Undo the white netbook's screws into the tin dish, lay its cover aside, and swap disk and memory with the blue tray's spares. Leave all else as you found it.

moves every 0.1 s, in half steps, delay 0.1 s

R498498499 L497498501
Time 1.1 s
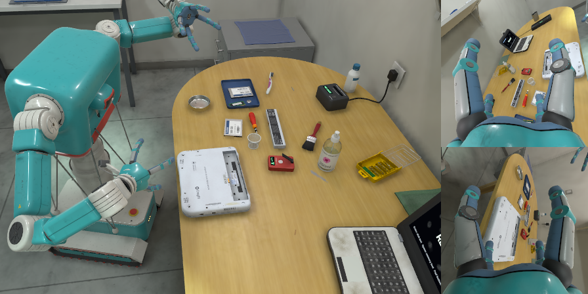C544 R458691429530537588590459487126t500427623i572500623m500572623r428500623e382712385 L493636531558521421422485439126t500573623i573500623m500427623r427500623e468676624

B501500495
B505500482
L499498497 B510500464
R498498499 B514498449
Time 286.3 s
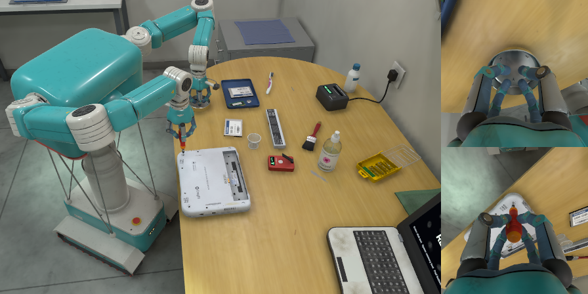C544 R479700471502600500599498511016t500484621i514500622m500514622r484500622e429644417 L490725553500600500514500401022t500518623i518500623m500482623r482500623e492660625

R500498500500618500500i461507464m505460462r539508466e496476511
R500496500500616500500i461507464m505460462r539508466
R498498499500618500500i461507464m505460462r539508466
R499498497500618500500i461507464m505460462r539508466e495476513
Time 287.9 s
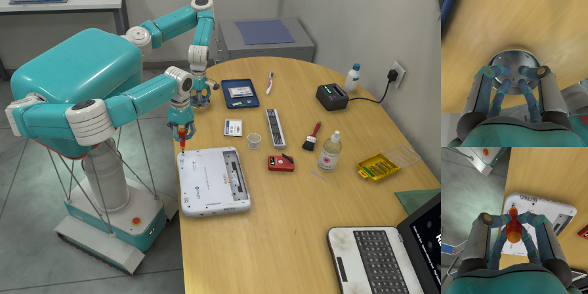C544 R479700471502600499595498470016t500485621i514500622m500515622r484500622e429642418 L490725553500600500514500401022t500518623i518500623m500482623r482500623e492661625

R496504499501380498500t500529478i461507464m505460463r539508466
R496504499498378499500i461507464m505461463r539508466e505526491
R498506499498378499500i461507464m505460463r539508466
R497504501500380500500i461507464m505460463r539508466
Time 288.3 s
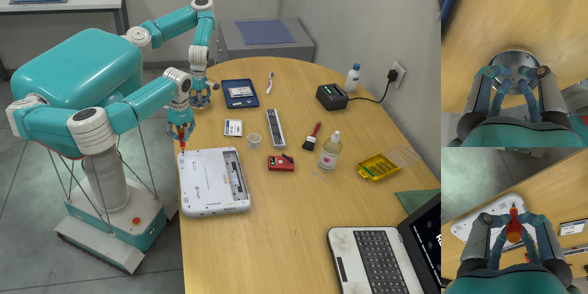C544 R478700471502600501584498554016t500484621i514500622m500514622r484500622e429646416 L490725553500600500514500401022t500518623i518500623m500482623r482500623e492661625

R496504499500380500500i461507464m505460463r539508466e504520495
R497504497499378497500i461507464m505460463r539508466
R497504497499378497500i461507464m505460463r539508466
R499504497500378500500i461508464m505460463r539508466
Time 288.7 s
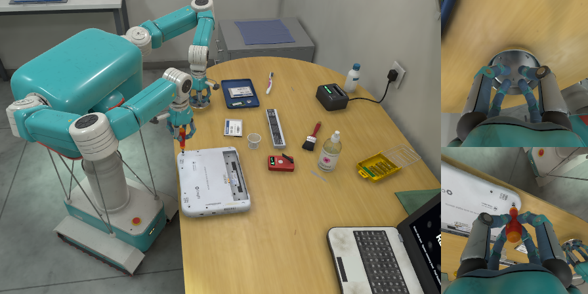C544 R478700471501600502514498599016t500484621i514500622m500514622r484500622e430650415 L490725553500600500514500401022t500518623i518500623m500482623r482500623e492661625

R499504497500378500500i461508464m505461463r539508466e506520500
R499504497498378499500i461508464m505461463r539508466
R499504497498380499500i461508464m505460463r539508466
R500504500500378500500i461508464m505460463r539508466e506518502
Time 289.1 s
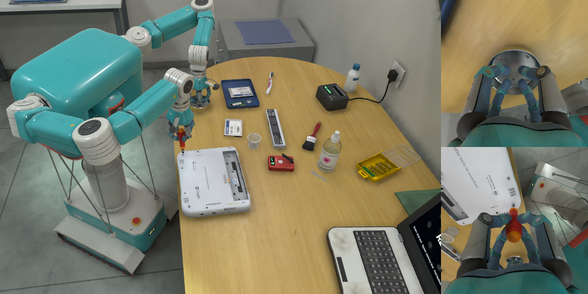C544 R478700470499600502433498574016t500484621i514500622m500514622r484500622e431654415 L490725553500600500514500401022t500518623i518500623m500482623r482500623e492661625

R501504498501378498500i461508464m505460463r539508466
R501504498501378498500i461508464m505460463r539508466
R501504498498378499500i461508464m505461463r539508466e507516505
R500504500498386499500i461508464m505460463r539508466
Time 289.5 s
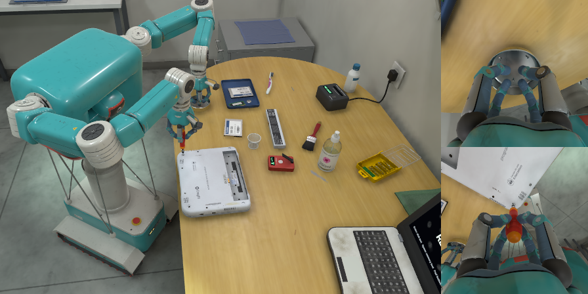C544 R478700470498600501400498496016t500484621i514500622m500514622r484500622e432657415 L490725553500600500514500401022t500518623i518500623m500482623r482500623e492660625

R500504500500428500500i461508464m505460463r539508466
Ri461508464m505460463r539508466
R498504499500492500500i461508464m505460463r539508466
Ri461508464m505460463r539508466
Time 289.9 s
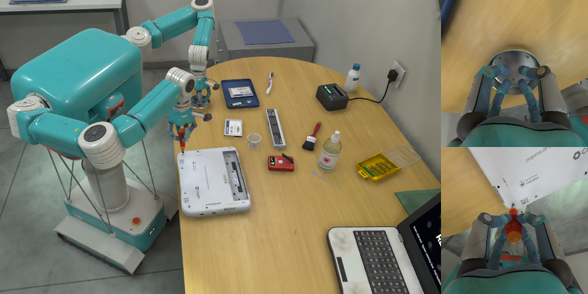C544 R478701470498600500410498456016t500484621i514500622m500514622r484500622e433659416 L490725553500600500514500401022t500518623i518500623m500482623r482500623e492661625

Ri461508464m505460463r539508466
Ri461508464m505460463r539508466
R500500500i461508464m505460463r539508466
R498494499500506500500i461508464m505460463r539508466
R498494499500546500500i461508464m504460462r539508466e498490499
R498494499500590500500i461508464m504460462r539508466
